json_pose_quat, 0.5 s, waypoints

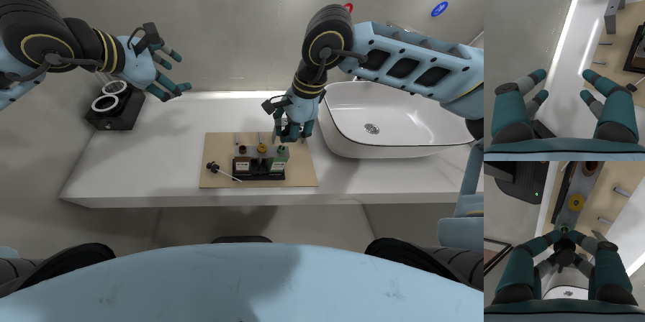R 401 -129 223, -1 2 -100, 94 35 0, 8, tips 19 -11 130, 19 13 130, -19 11 130, -19 -10 130. L 501 154 327, 62 -44 -64, -78 -31 -54, 51, tips 19 34 131, 19 -34 131, -19 -34 131, -19 34 131. Camera 120 -1 563, 50 -1 -86, -2 -100 0
{"right": {"position": [0.401, -0.129, 0.223], "rotation": [0.010, -0.572, -0.820, -0.007], "gripper": 0.008, "thumb": [0.019, -0.011, 0.130], "index": [0.019, 0.013, 0.130], "middle": [-0.019, 0.011, 0.130], "ring": [-0.019, -0.010, 0.130]}, "left": {"position": [0.501, 0.154, 0.327], "rotation": [0.036, -0.691, 0.588, -0.420], "gripper": 0.051, "thumb": [0.019, 0.034, 0.131], "index": [0.019, -0.034, 0.131], "middle": [-0.019, -0.034, 0.131], "ring": [-0.019, 0.034, 0.131]}}

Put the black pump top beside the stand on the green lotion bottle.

{"right": {"position": [0.401, -0.129, 0.176], "rotation": [0.010, -0.572, -0.820, -0.008], "gripper": 0.000, "thumb": [0.019, -0.004, 0.126], "index": [0.020, -0.003, 0.123], "middle": [-0.018, -0.001, 0.125], "ring": [-0.019, 0.006, 0.123]}, "left": {"index": [0.019, -0.033, 0.131], "middle": [-0.019, -0.033, 0.131], "ring": [-0.019, 0.033, 0.131]}}
